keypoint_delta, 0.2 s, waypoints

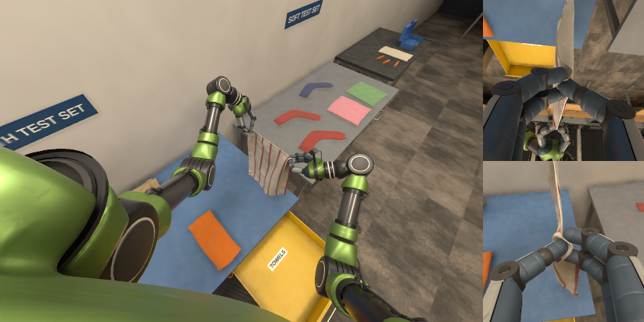R 208 613 429, -52 51 68, 77 -6 64, 0, tips 0 -4 141, 12 8 145, -12 4 144. L 40 613 603, 35 87 -36, 72 0 70, 0, tips 0 3 142, 12 -5 144, -12 -3 144. Base. Head 20 55. Camera 1823, 0 82 57, 100 0 0

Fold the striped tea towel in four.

R500500500t500520488i500480489m500484492 L500500500t500479486i500517491m500516491 B500500500
